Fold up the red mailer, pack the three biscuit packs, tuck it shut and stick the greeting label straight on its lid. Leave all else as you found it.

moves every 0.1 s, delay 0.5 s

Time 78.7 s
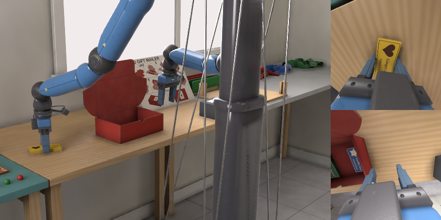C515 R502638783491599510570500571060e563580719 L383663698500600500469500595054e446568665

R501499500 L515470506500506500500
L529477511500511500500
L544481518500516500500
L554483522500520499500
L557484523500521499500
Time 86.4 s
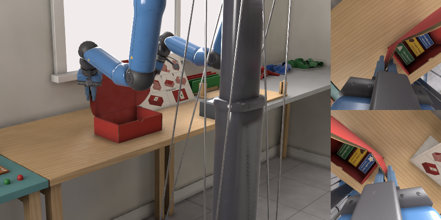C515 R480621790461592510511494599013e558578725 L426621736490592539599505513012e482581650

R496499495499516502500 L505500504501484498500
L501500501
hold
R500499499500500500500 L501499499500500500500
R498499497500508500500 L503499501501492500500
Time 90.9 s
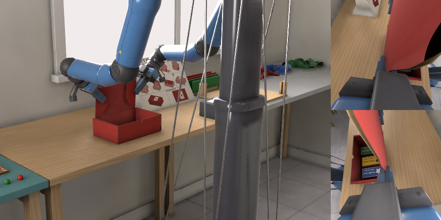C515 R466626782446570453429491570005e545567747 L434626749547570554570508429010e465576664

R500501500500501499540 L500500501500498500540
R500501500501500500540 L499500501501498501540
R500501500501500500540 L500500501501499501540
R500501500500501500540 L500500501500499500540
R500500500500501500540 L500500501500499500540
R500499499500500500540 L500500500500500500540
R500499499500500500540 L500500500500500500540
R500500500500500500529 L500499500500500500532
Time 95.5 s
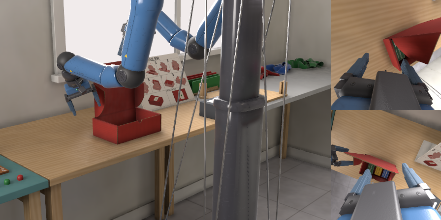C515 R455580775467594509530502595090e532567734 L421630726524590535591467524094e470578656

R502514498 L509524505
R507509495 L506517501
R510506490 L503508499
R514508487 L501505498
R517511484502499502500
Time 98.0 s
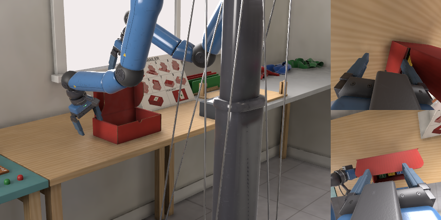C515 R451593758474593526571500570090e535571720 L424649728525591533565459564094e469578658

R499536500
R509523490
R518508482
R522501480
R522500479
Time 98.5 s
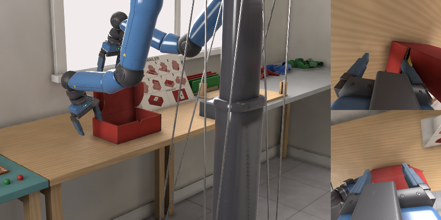C515 R439600771476594524571500570090e524564728 L424649728525591533565459564094e469578658

R522501478502500502500
R523504477504500504500
R523509477504500504500
R522513479504500504500
R519516481505500505500
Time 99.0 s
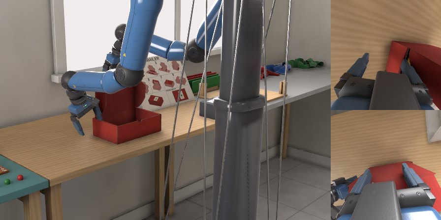C515 R445610765476594524571500570090e532570723 L424649728525591533565459564094e469578658

R516519483505499504500
R513518487503499503500
R509515491501500502500
R505509496
hold
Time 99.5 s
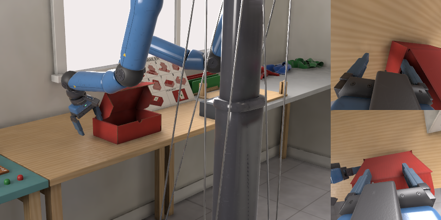C515 R457613753469590531572501570090e550578714 L424649728525591533565459564094e469578658

L500504499498500501500
hold
hold
hold
R499501500
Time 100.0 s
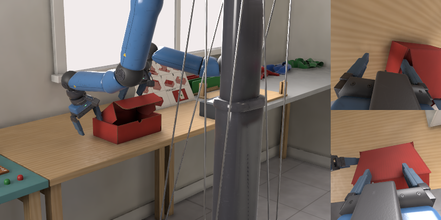C515 R463621746464587535571501570090e562580710 L424649728525591533565459564094e469578658

R499502500
hold
hold
hold
L496490503501502503500
L492476508505505504500
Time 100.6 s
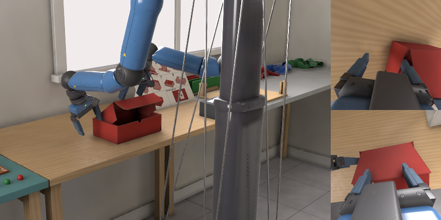C515 R463621746465587535571501570090e562580710 L424649728525591533565459564094e469578658

L491467517510509505500
R500500500501500500500 L495467525514512506500
L506478534516513506500
L518490541517513506500
L524497545517513506500
L525501544516512506500
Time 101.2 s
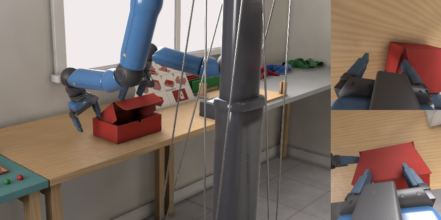C515 R463622747465587535571501570090e562580710 L423644729524590535568458560094e469578658

L519509529512508504500
L513516511506504502500
L511516498503502501500
R501498499 L510511491
R503493496 L507506492
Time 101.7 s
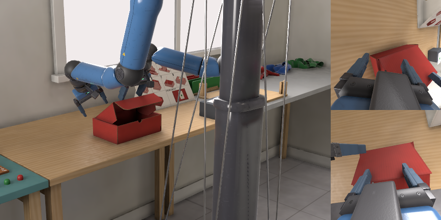C515 R463621747465586536571500570090e562580710 L428634749526580555584453528094e469577661

R507489491501500501500
R513492476502500503500
R516498462503500503500 L500500500
R512511460
R504523467
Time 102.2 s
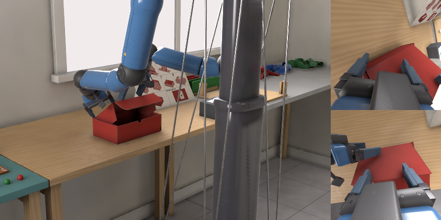C515 R463621746465586536571500570090e562580710 L436641755528574562588454515094e472578660

R498527484
R494525499
R492521506500500501500
R492518508501500502500
R492515509502500502500 L501501500
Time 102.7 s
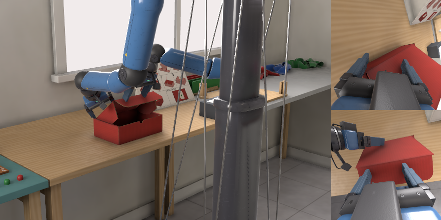C515 R469621730462584539571500570090e571581707 L437641754528574562588455515094e472578660

R492514509 L502502499499501501500
R494513506501500501500 L503503498499502502500
R497512502 L503504498499503504500
R501511499 L503506498499503505500
R503509497 L503506498499503505500
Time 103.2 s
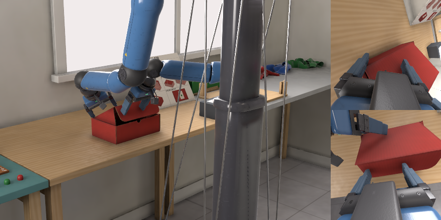C515 R466632730461583540572500570090e569581707 L436641754527574562588455515094e472578660

R504508496 L503506498498503505500
R505505495 L503507499498503506500
R507501494 L503508499498503506500
R509497494 L502508498497503506500
R514491497 L502508499497503506500
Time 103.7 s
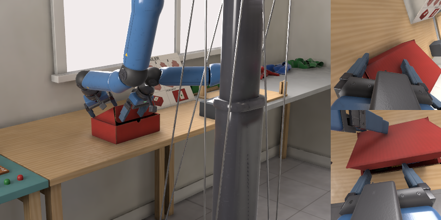C515 R465640731460582541571500570090e568581707 L437641754525575561591459512094e473578660

R518485500 L502509499497503505500
R520482502 L502509499497503504500
R519483503 L502509500498502504500
R512489502 L502507500
L501506499499501501500
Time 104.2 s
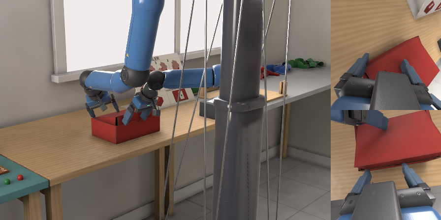C515 R469642728460582541571500570090e571581707 L437643754520579558595469509094e474578660

hold
hold
R512500514496502502460 L497498501498499501500
R525499527493505505460 L493489503497497502500
R534498536491507507460 L493479505498497502500
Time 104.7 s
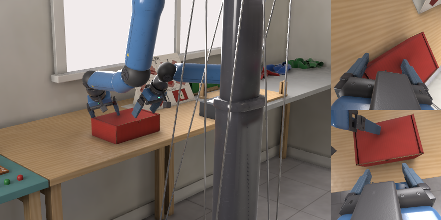C515 R478633728459582541571500570090e582581708 L437645754517581556597476506094e474578660

R539498541490508508500 L496475503
R539498541491508508462 L498475501
R536498538491507507500 L499476500
R534498537491507507500 L499484500
R534498538491508507500
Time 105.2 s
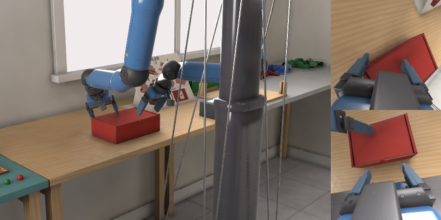C515 R485634736457583537574509566090e592580705 L435642755515583554597476509094e474578661

R535499538491508506500
R534499539491507506500
R536499539491507507500
R539499540490508508500
R543499538488509509500
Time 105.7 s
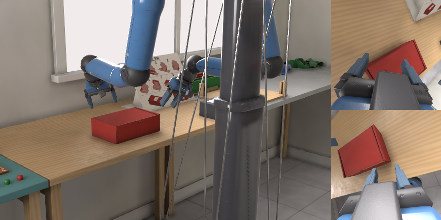C515 R506632758449582528580532551048e594577687 L435631756515583553597477510094e474578661

R548500532487511511500
R553501525487512513500
R556501517486512514500
R557501513485513515500
R557503514485513516500
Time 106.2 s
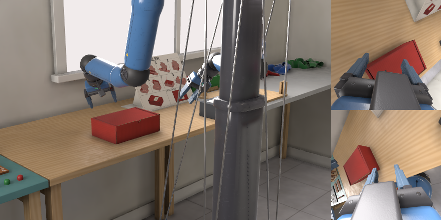C515 R525631777442578521579550534048e579579687 L434631756515583554597477510094e474578661

R555506518485513516500
R552510526485512515500
R547513531486510513500
R539512530488508510500
R529510526491507508500
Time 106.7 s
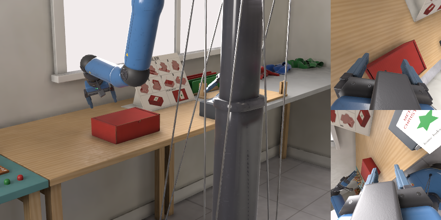C515 R554631789426565518566575502048e573581704 L434631756515583554597477510094e474578661

R516505515495504504500
hold
hold
hold
hold
